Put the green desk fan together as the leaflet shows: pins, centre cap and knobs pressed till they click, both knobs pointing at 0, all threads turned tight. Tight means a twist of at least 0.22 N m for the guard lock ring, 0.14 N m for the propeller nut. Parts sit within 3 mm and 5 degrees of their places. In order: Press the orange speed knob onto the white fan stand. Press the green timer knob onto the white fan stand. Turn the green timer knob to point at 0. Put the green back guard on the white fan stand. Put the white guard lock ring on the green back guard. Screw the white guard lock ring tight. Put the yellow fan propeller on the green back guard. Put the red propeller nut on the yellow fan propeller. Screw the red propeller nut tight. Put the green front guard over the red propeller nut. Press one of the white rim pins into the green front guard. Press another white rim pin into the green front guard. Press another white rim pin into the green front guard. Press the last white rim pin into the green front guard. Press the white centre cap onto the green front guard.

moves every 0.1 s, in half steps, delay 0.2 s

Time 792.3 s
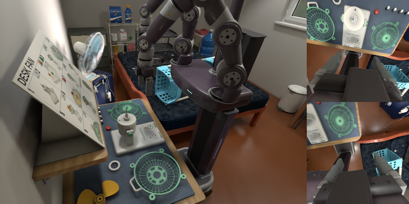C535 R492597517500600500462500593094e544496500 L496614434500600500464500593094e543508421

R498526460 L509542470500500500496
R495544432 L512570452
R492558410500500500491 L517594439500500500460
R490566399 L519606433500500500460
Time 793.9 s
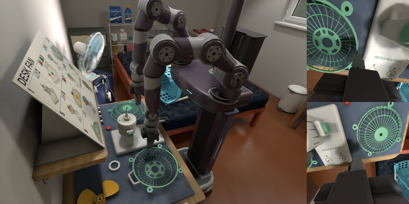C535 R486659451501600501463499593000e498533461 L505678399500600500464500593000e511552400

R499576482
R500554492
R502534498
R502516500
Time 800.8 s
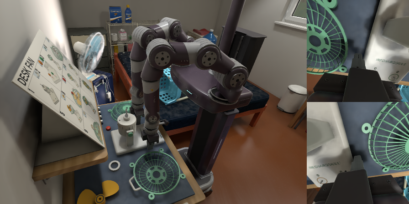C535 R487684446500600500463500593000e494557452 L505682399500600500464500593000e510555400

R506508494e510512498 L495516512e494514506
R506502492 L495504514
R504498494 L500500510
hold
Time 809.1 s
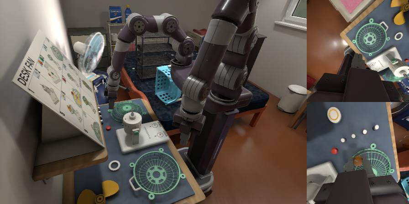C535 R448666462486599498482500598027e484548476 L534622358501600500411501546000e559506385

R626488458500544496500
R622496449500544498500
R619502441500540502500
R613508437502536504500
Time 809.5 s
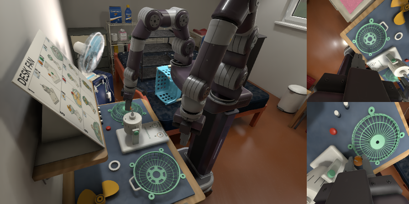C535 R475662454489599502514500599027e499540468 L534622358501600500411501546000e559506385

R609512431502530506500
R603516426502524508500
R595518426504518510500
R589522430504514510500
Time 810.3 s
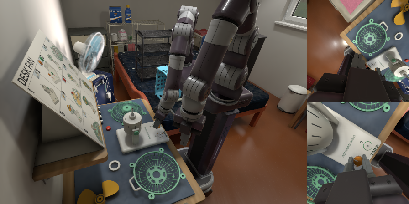C535 R516669425478597513547499588027e535550451 L534622358500600500411501546000e559506385

R506514492
R502504498
hold
hold
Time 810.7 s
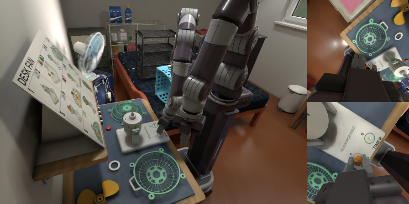C535 R520674422477597512547500588027e539556447 L534622358500600500411501546000e559506385

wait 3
R500500502500502500500
R498502502500504500500
R498506500500504500500
R498508500
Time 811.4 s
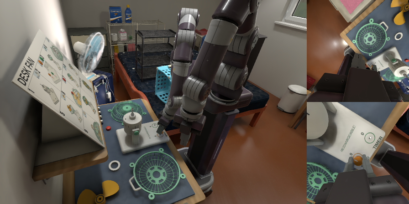C535 R520674422478597512548500588027e539556446 L534622358500600500411501546000e559506385

R500508502500502502500
R500508502
R502508502
R502508502
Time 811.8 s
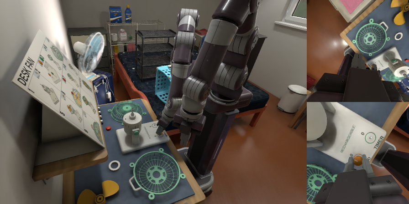C535 R519676421477596513550500587027e538558446 L534622358500600500411501546000e559506385

R500510502
R500510502
R500508502
R500508502
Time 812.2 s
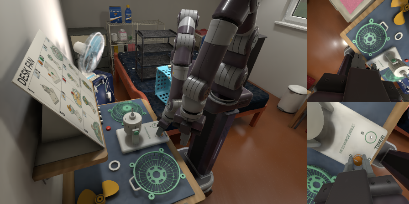C535 R520678421477596513550500587027e538560445 L534622358500600500411501546000e559506385

R500510502
hold
R500498500
R500498502
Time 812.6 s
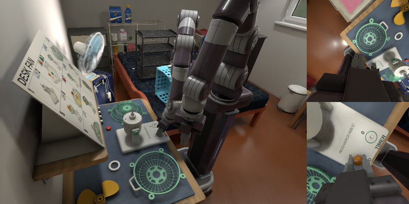C535 R520679421477596513550500587027e538561445 L535622358500600500411500546000e559506384

hold
hold
hold
hold
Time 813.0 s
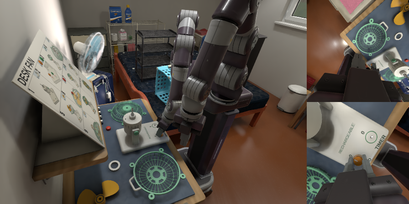C535 R520679421477596513550500587027e538561445 L534622358500600500411501546000e559506385

R500498502500500500518
R500498504
hold
hold
hold
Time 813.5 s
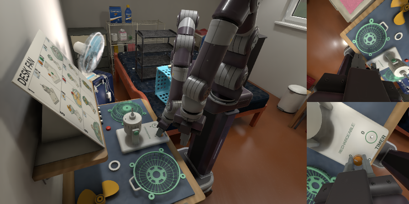C535 R520679421478597513550500587027e538561445 L534622358500600500411500546000e559506385

hold
hold
hold
hold
hold
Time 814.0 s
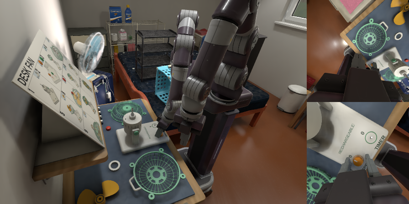C535 R519679422477597513550500587045e538561445 L534622358500600500411501546000e559506385

hold
hold
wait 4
R500480504500498500500
R500456504500494500500
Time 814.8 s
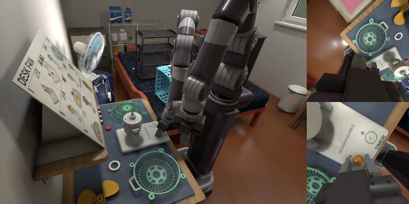C535 R519679422477596513550500587045e538561445 L534622358500600500411501546000e559506385

R494428504500482500500
R486406505500466500500
R471392513500450500500
R457388518502438500500
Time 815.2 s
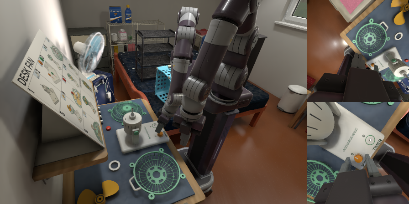C535 R518667422476597511541500591045e539553448 L534622358500600500411500546000e559506385

R443392524502428500500
R429402527502424500500
R417414528502422500500
R409426528502424500500e451426530 Le500502500
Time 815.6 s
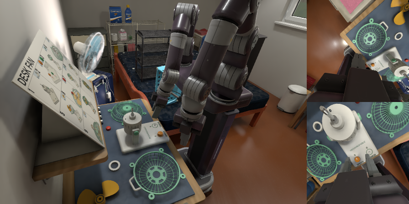C535 R506641426475597496486501599045e535528465 L534622358500600500411500546000e559506384

R409448520502434502500
R415468514502448502500
R416480508500454502500
R402498500498456504500
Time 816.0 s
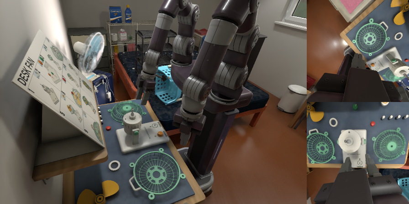C535 R487630431480597484441501580045e523516469 L534622358500600500411500546000e559506385

R390520489496462508500
R391544477491478512500
R397564467485494513500
R408576458483500515500
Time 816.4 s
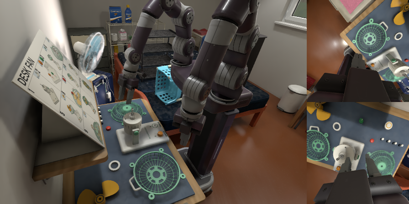C535 R465634428481595476422500562045e508523467 L534622358500600500411500546000e559506385

R416582452481502517500
R426586449479502517500
R434588447479500517500
R440586447483500515500
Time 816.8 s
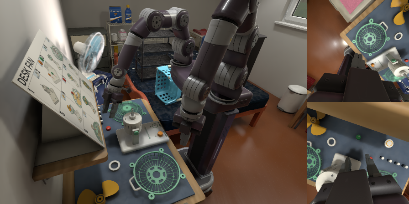C535 R446652417472589464422500562045e499548464 L534622358500600500411500546000e559506385

R450580450485502513500
R460570456488502509500
R470556465492500508500
R479538475
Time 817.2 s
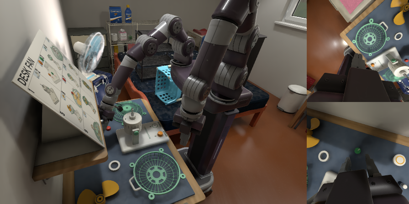C535 R435670406465583456422500562045e496574461 L534622358500600500411501546000e559506385

R489524485
R496510494
R500502498
hold
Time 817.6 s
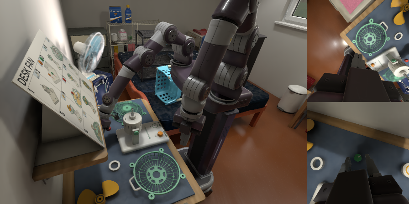C535 R432677403464582455421500562045e494581460 L534622358500600500411501546000e559506385

hold
hold
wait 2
R496506494
R493516488498502500500
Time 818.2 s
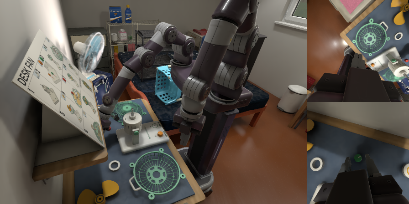C535 R432677402464581454421500562045e495582459 L534622358500600500411501546000e559506385

R495526488
R494526492
R498524496
R502522500
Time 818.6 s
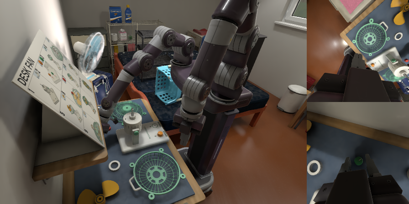C535 R431681400464581454422500562045e493586458 L534622358500600500411501546000e559506385

R502512502
hold
hold
R502498502500500502460
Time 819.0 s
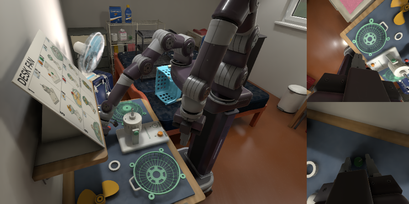C535 R430685399464581454422500563045e493591457 L534622358500600500411501546000e559506385

R502498502500500502460
R500498502498500500460
R500498502498500500490
R502498504500500500490
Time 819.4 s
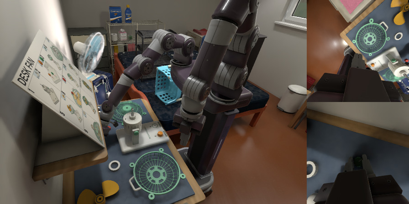C535 R430685399463581454422500563028e493592458 L534622358500600500411501546000e559506385

R502498502500500500490
hold
hold
hold
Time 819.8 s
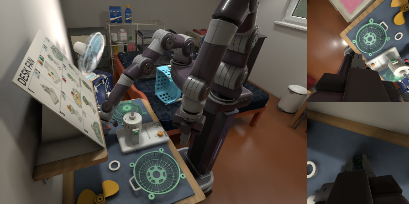C535 R430685399463581454422500563028e493592458 L534622358500600500411501546000e559506385

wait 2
R506486508500498500500
R511472521500494500500
R524462547500484500500
R539458576500472500500e519452559 Le498502500
R556454595500460498500e517438571 Le498504500
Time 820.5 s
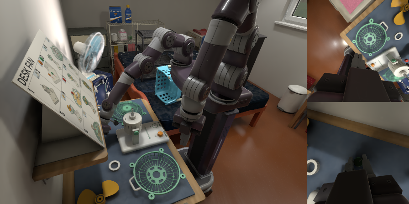C535 R432681402464580452420500560028e496588462 L534622358501600500411501546000e559506385

R570452601500450498500e517436573 Le500504500
R582452600500440498500e509430566 Le500504500
R594454594500434496500e496422554 Le500502502
R604454585500432496500
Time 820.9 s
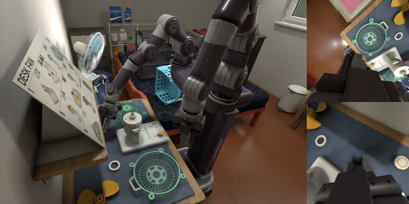C535 R442672419477580445407499537028e500578474 L534622358501600500411501546000e559506385

R615456575500430498500
R627462562502428498500
R636470550502428496500
R641484530500432496500
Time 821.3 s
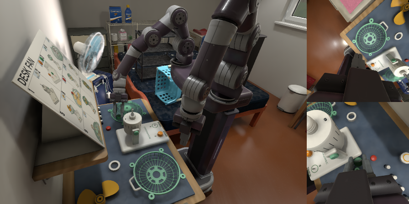C535 R466662440509581442401498483028e505560487 L534622358501600500411501546000e560506385

R642498512500436496500
R634518494500444498500
R619534481500454498500
R591544476500468498500
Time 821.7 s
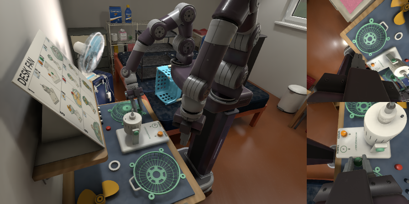C535 R492659445533581451417499444028e509554486 L534622358501600500411501546000e560506385

R565546477498480498500
R541538482498490500500e470516455 Le500502500
R523526487e468506463
R510514494
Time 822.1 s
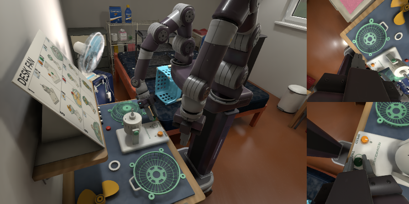C535 R512668440545581462434501425028e510558477 L534622358500600500411501546000e560506385

hold
hold
hold
hold
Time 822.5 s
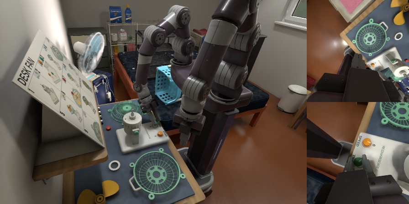C535 R515672438545581462435500424028e506559472 L534622358500600500411501546000e560506385

hold
hold
hold
R500502502
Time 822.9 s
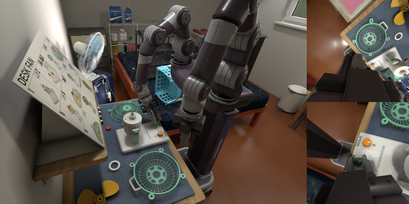C535 R515672438545581462435500424028e506559472 L534622358500600500411501546000e560507385

R498504502
R496504502
R496504502
R498506500
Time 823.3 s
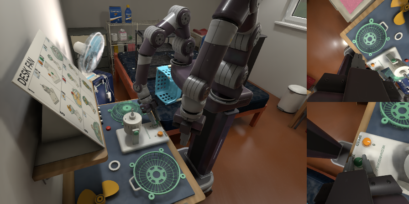C535 R515673438545581462435500424028e506560472 L534622358500600500411501546000e560507385

R500506500
R502508502
R502508502
R500508502
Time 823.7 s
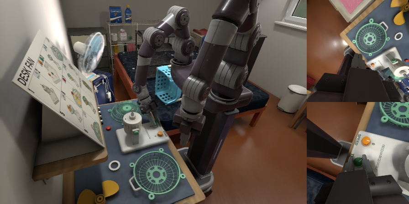C535 R514675438545581462435500424028e505561472 L534622358500600500411501546000e560507385

R500510502
R502512500
R502510500
R502508500
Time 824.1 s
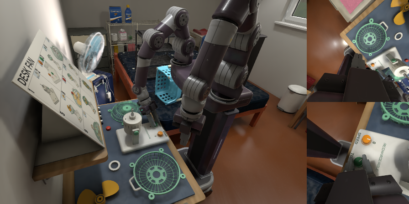C535 R514677438545581462435500424028e505564471 L534622358500600500411501546000e560507385

R502510500
R502510500
R500500500
hold
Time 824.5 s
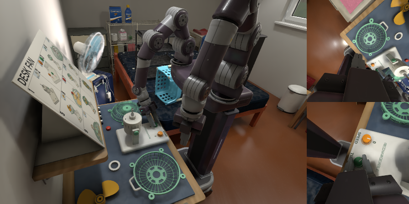C535 R514678438545580461435500424028e504565472 L534622358500600500411501546000e560506385

hold
hold
hold
hold
R502500500
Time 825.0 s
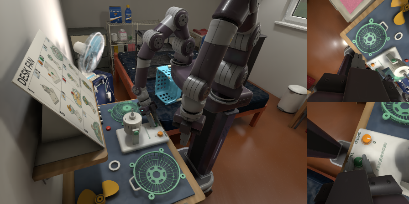C535 R514678438545581462436500424028e505565472 L534622358500600500411501546000e560507385

R502500500502500500518
hold
hold
R502498500
hold
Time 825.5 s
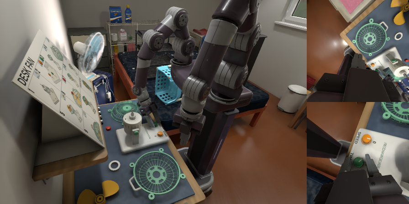C535 R514678438545581462436500424046e505564471 L534622358501600500411501546000e560507385

hold
R498498504508500510500
R496500506517500523500
R498502504527500531500
R500504506530500535500
